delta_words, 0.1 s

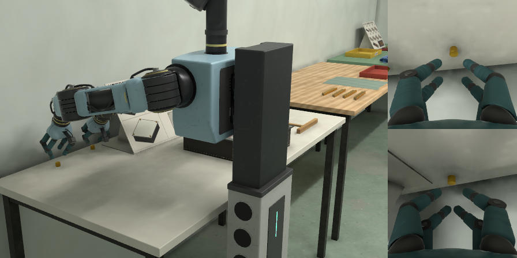R -408 587 1807, -39 70 59, -84 0 -55, 34, tips 18 -26 131, 19 25 131, -19 10 131, -19 -10 131. L -507 590 1637, -30 91 30, -71 0 -71, 35, tips 19 26 131, 19 -26 132, -19 -26 131, -19 26 131. Base. Camera 1446, 0 30 96, 100 0 0

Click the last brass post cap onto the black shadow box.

R left 2 down 6 away 4 tipaway 0 close 1t500500500i500500500m500500500r500500500 L left 1 down 6 tipaway 0 open 1i500499500m500500500r500500500 B500500500
